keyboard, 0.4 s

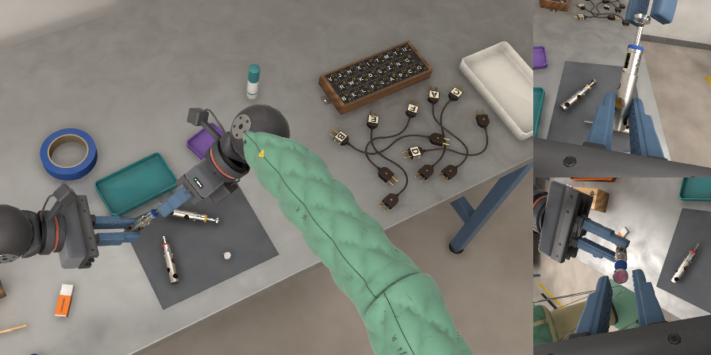R -77 980 506, -64 74 -21, 40 55 73, 23. L -148 1046 488, 85 45 27, 31 0 -95, 16. Camera 1227, 7 86 50, 100 -8 0

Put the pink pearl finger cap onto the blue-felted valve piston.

R> a1 w1 i9 q10 j3 L> x16
